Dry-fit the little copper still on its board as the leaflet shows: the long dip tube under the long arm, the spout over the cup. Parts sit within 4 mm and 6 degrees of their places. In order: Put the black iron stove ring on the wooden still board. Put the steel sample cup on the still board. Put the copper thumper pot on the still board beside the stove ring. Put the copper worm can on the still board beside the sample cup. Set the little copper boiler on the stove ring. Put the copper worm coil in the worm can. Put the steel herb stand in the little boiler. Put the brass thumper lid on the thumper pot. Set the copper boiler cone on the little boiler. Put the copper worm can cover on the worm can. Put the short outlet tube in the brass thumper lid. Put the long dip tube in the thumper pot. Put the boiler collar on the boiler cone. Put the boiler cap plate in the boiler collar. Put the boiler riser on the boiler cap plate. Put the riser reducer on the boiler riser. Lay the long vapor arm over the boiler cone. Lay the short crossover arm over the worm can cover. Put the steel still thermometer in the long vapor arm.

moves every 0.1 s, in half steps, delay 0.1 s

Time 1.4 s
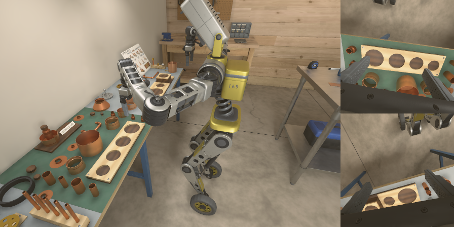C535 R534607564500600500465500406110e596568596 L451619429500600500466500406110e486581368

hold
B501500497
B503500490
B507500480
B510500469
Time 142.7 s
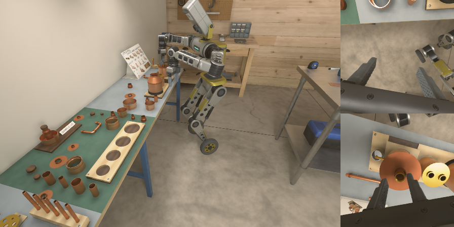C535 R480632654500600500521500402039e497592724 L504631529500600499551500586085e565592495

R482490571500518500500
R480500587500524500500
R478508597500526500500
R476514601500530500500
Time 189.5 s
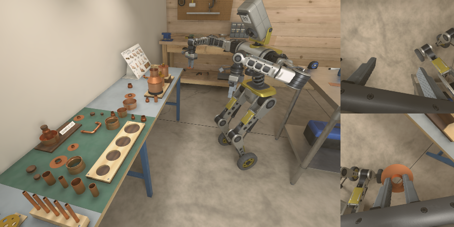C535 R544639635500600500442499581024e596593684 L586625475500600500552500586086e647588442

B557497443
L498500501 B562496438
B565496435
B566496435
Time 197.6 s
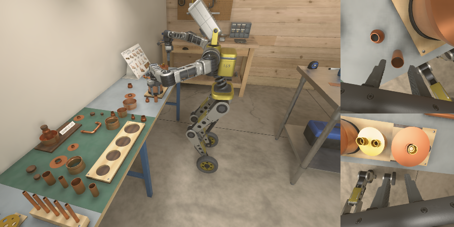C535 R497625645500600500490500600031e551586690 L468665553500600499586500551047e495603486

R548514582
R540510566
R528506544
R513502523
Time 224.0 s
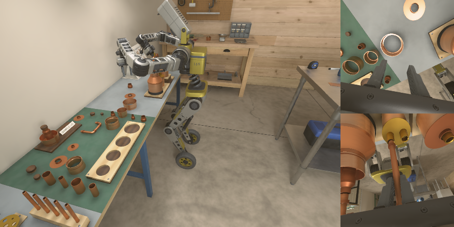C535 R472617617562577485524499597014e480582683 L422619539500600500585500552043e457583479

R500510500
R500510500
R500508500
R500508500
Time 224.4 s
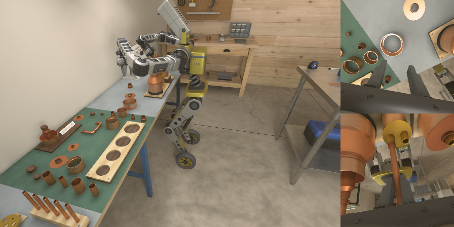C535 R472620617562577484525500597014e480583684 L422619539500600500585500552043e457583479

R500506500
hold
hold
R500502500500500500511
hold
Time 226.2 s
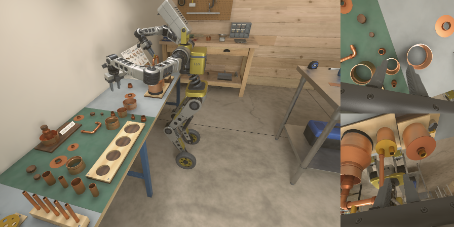C535 R462611635553584486526500597025e487570688 L402634512482597518571500571039e473591467

R496508603507502528500 L447534427516476520496
R498512604508502529500 L447534427515476522500
R501514604510502528500 L448534429516476523500
R504518602510502528500 L449534426516474523500
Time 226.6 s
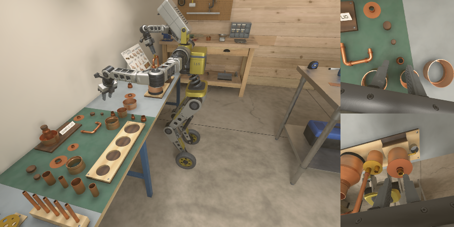C535 R462613661531595491527500596025e506571702 L389643494461589525555500584035e480593463

R504518602510502528500 L449536426513474523497
R504518602510502528500 L447540424512476524500
R504518602508502527500 L446544423512476524500
R506518597507502522500e566526519 L449548423510478522500
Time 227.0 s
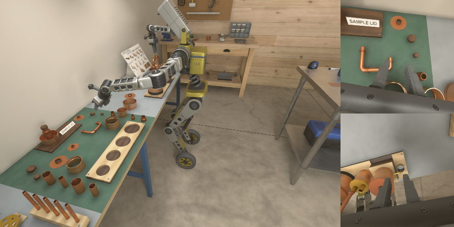C535 R463617684510599496529500596025e523577710 L378652476442578524538500593032e480595463

R506518590507502518500e556520512 L450550425507480522500
R505514570504500512500 L453554428505482519500
R503510549503500507500 L459554436505484516500
R502504524 L468546454503488513500
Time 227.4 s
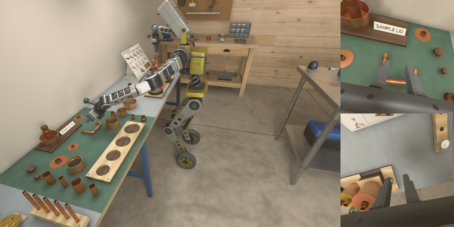C535 R463620698501600499529501596025e532581712 L369662462429568519526500597032e475599465

R501502507 L480538472502492509500
L491522489
R500500500
hold
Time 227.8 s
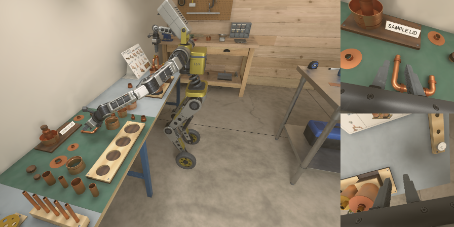C535 R463621700500600500530500596025e533582712 L365668456425564516521500598032e470606470

hold
L498500501
hold
L497514502
L494538505
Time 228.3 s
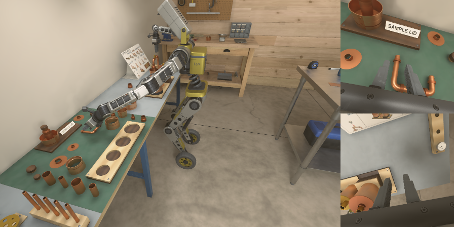C535 R464621700500600500530500596025e533582712 L365669456425564516521500598032e469607470

L495552507
L497550502
L500534500
L500516500
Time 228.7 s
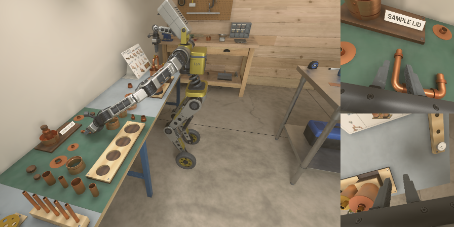C535 R464621700500600500530500596025e533582712 L364679457425564517521500598032e465614475

L500504500
hold
L500500500500498500468
hold
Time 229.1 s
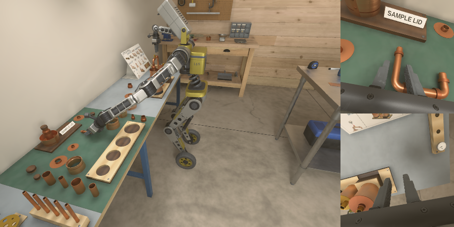C535 R464621700500600500530500596025e533582712 L364680457425564516521500598030e465614476

hold
hold
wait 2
L500468503500500497500
L499438506498502494500
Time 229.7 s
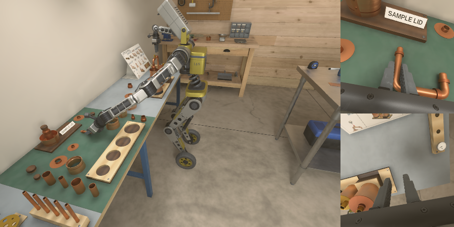C535 R463621700500600500530500596025e533582712 L364677457425565516521500598014e466612474

L501416520498502491500
L498412542498500488500
L500424564499500486500e512440483
L501440581498500484500e502452493
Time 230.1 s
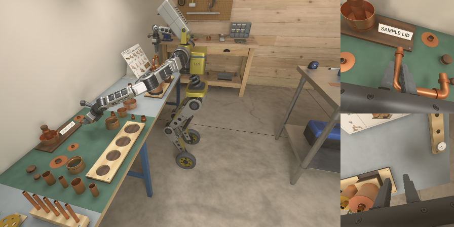C535 R464621700500600500530500596025e533582712 L364660466431571515522500598014e469598469

Re500500500 L505454593498500484500e496464501
L507466599496500483500
L511476601496500483500
L516480603497500480500
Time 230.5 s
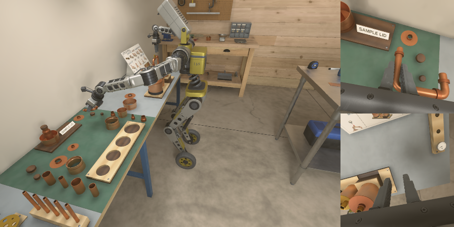C535 R464621700500600500530500596025e533582712 L366652487441580513522501598014e468592470

L520484605497500480500
L522486605495500478500
L528490603495500478500e461480534
L530490602497500477500e462474538
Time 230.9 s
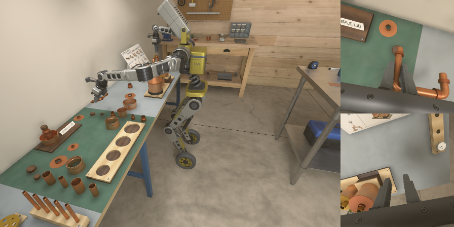C535 R464621700500600500530500596025e533582712 L371649510455589510522501598014e460588475

L533490602496502475500
L537490601496502475500
L539490600496502475500
L540488598494500477500
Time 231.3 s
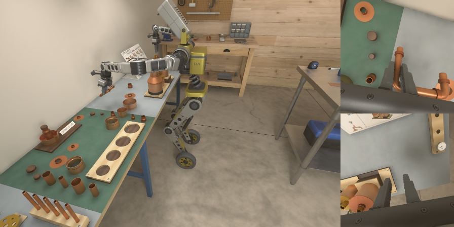C535 R463621700500600500530500596025e533582712 L377648529470595507523500597014e453585483

L543488599493500475500
L546488599494502474500
L547490598496502475500e465484574
L549490597496500475500
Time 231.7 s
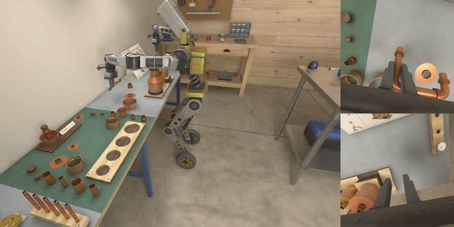C535 R463621700500600500530500596025e533582712 L388645554491600502524500597014e443580501

L551488593494500474500
L554488593494502474500
L556486593494502477500
L560486591494502477500
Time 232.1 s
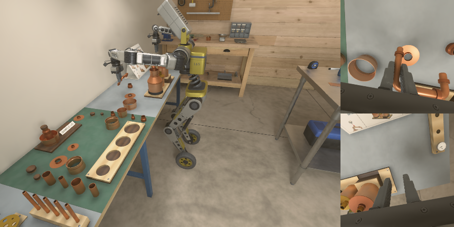C535 R464621700500600500530500596025e533582712 L398642572508600498525500597014e438579514

L561486589496500475500
L564486587496500475500
L569486583494502477500
L572486581494502477500
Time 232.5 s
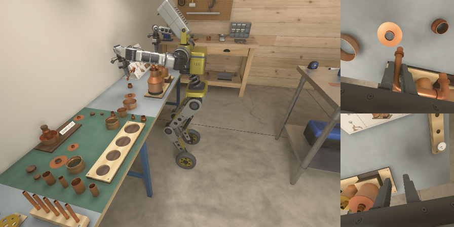C535 R464621700500600500530500596025e533582712 L412639592526596493525500597014e436580532

L574484577495500478500
L579482573494500479500
L584482566494502479500
L590482561495502481500
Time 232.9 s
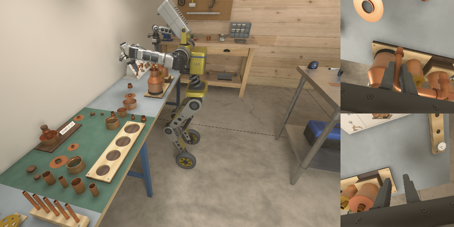C535 R464621700500600500530500596025e533582712 L432635610543589488527501596014e439582552

L592482554496500483500e514500540
L597482548496500483500e513498538
L596484541496500483500e512498531
L593488533496500485500e510502525
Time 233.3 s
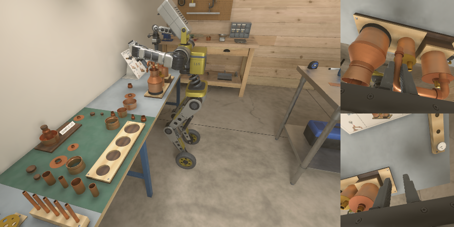C535 R464621700500600500530500596025e533582712 L450632620553584485527500596014e441582559

L576490524498500488500
L558494515498500491500
L540496509
L533498507499500496500
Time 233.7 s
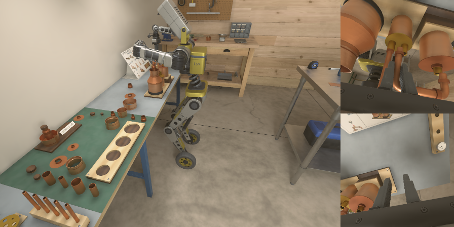C535 R464621700500600500530500596025e533582712 L466630625559579483527501596014e443583563

L532500505
L531502503501500494500
L528506503
L522510503500500497500
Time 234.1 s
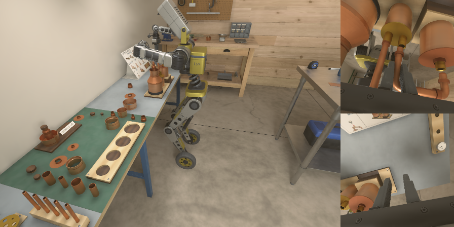C535 R464621700500600500530500596025e533582712 L473631626562577483527500596014e444584564

L513508500
hold
hold
hold
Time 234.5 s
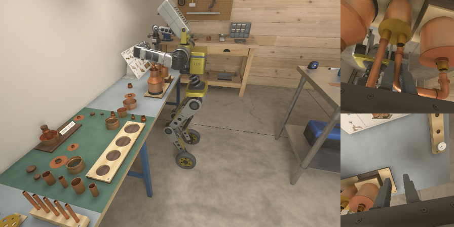C535 R464621700500600500530500596025e533582712 L475632626562577483527500596014e443584564

L498500501
L500504503500498500500
L500508503
L500510500
L500510500
L500510500
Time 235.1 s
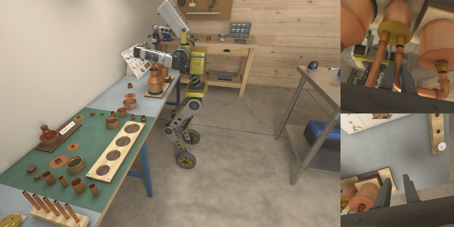C535 R464621700500600500530500596025e533582712 L475634627562577483526500596014e443585564

L500510500
L500510500
L500510500
L500510500
